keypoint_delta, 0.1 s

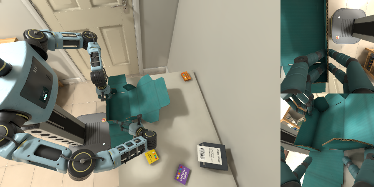R -120 809 246, -58 57 58, 80 54 27, 112, tips 18 -91 115, 19 84 122, -19 44 131, -19 -44 131. L -271 798 417, -9 100 -1, -99 -9 -13, 0, tips 18 6 130, 19 -7 130, -19 -6 130, -19 6 130. Base. Camera 1659, -5 88 48, 100 6 0

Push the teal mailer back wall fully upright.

R470496500516538504538497507t500500500i500500500m500501500r500499500 L500501500500500500500500500t499479488i500531478m501528482r501469479 B500500500
